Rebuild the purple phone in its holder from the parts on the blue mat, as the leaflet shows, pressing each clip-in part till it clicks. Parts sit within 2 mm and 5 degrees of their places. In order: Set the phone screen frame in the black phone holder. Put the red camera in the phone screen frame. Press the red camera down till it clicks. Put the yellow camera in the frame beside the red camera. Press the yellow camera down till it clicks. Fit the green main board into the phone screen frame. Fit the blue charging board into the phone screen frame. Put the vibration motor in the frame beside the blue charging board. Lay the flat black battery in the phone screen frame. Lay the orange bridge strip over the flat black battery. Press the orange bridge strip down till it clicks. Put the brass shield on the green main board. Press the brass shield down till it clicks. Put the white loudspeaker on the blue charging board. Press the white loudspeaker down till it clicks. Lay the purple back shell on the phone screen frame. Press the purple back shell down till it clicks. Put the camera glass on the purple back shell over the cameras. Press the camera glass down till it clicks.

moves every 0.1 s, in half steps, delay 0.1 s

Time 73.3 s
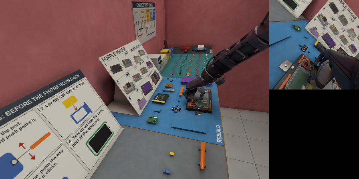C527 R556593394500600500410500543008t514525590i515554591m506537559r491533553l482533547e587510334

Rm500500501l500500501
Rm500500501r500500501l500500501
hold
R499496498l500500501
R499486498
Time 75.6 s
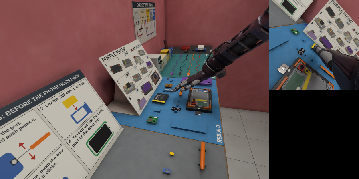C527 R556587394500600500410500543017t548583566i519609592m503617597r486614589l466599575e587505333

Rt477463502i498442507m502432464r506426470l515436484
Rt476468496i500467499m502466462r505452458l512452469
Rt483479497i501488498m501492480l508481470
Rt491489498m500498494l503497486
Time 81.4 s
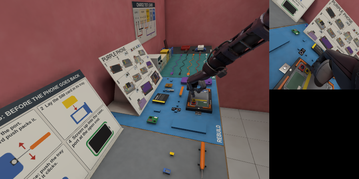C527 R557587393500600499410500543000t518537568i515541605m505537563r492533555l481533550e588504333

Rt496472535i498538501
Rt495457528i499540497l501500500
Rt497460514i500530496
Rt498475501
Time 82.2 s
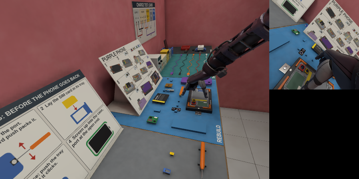C527 R557587393500600499410500543060t512490603i513588604m505537563r492533555l482533550e588504333

hold
R499502498t500506497i500495499
R499502498t500505494i500495496
R499502498t500505494i500494494
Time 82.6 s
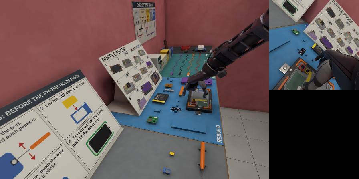C527 R557587393500600499410500543046t512500602i513581605m505537563r492533555l482533550e588504333

R499502498t500505494i500496494
R499504498502500501500t500505493i500496494
Rt500505494i500496494
R499502498t500505495i500496494
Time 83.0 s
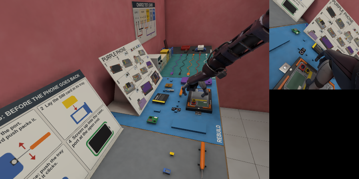C527 R557588394500600500410500543037t513506595i513575598m505537563r492533555l482533550e588505333

R499502498t500505498i500496496
R497504497t500505499i500495497
R499504498t501506500i500495499
R499504498t501505500
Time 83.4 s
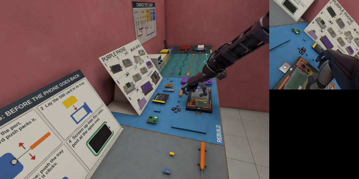C527 R557589394500600500410500543028t512512591i513569592m505537563r492533555l482533550e589506333

R499504498i501495500
R499504498i501495500
R499502498i500495500
R499502498t500501500i500495500
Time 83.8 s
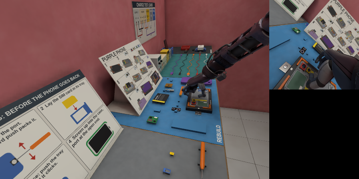C527 R557590394500600500410500543020t513517591i514562592m505537563r492533555l482533550e588507333

R499502498t500496500i501495500
R499504498i501495500
Ri501495500
R499502498i500495500
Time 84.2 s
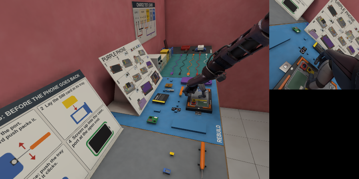C527 R557591394500600500410500543020t513514591i515556592m505537562r492533555l482533550e588508333

R499502498i500495500
R499502498i501495500
Ri501495500
R499502498i501495500
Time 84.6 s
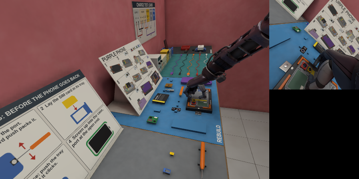C527 R557591394500600500410500543018t513513591i515551592m505536562r492533555l482533550e588508333

Ri500495500
Ri500495500
R499500498t500501500i500499500
Rt500508498i501494496m500500499r500500499l500500499
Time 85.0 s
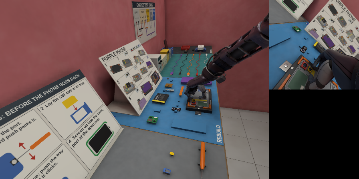C527 R557592394500600500410500543015t513513591i516545592m505536562r492533555l482533550e588509333

R499502498t500505500i500497500m500501500r500501500l501500500
Rt500505500i500498500m500500501
R499504496t501504500m500500501r500500501
R499506496t501505500
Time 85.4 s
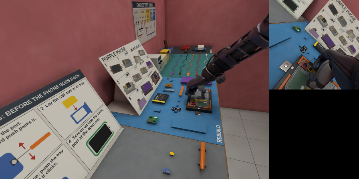C527 R557592394500600500410500543008t514519590i516542591m505537562r492534555l482533550e588509333

R499512498t501505500
R499518498t500505500
R499522498t500505500
R499524496t500502500i499502502
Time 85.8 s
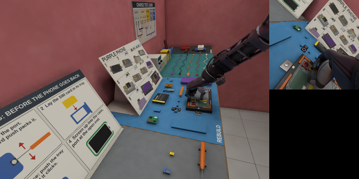C527 R556594394500600500410499543001t514525591i517541589m505536563r492534556l483533550e588512334

R499526496t500504498i500498501m500500499r500500499l500500499
R499530496i500498502m500500498r500500498
Rl500500498
R497524497m500500498
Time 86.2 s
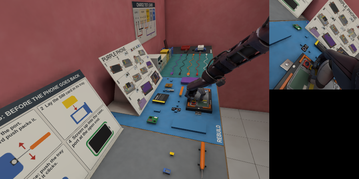C527 R557595394499600500410499544001t514526590i517542587m505537562r492534555l483533550e587513334

R497508497
R497492497
R497482497
R499478496r500501499
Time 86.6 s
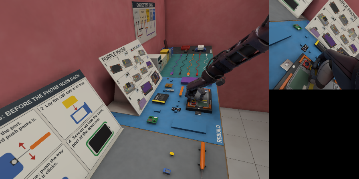C527 R557594394500600500410500543000t515526591i517541589m505536560r492534554l482533548e588510334

R500482494t501506498i501496499
R499490496t501506498m500500499l500501499
Rt500506498i500496498r500500499
Rt500507498m500500499
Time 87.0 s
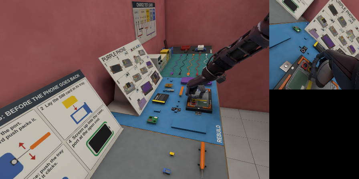C527 R557592394500600500410500543000t515530589i518539590m505537559r492534553l482533548e588508333

Rt501507498m500500499r500500499l500500499
Rt501507497i499496497
R491494493500510500500t501503499i499499499
R480490490500524500500t500492502i497511502m500500502r500500502l500500501
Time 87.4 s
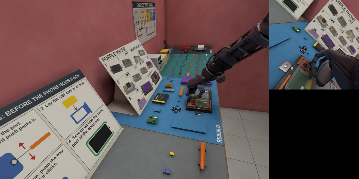C527 R556592394500600500410500543000t514532589i518539590m505537558r492534552l482534547e588507333

R462488481500540500500t499480502i497524502m500500504r500499503l500499502
R445490472500552500500t498480502i497527501
R431494466500560500500t498485501i496519500r500500502l500499502
R425496464500562500500t499493499
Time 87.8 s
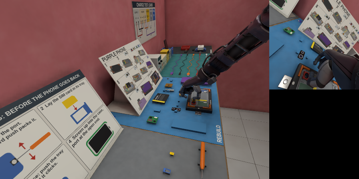C527 R550590391500600500423500564019t513517592i515560592m505536562r492533554l482533548e587500333

R421498463500562500500
R423498464500562500500t501499499
R421502463500562500500
R421504463501562498500
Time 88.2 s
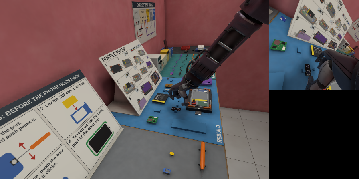C527 R532589383499600500462500593030t513510591i513568592m505536562r492534555l482532550e572493335

R421506463501562498500
R423506462501562498500
R429508465502562501500
R434512469502560501500
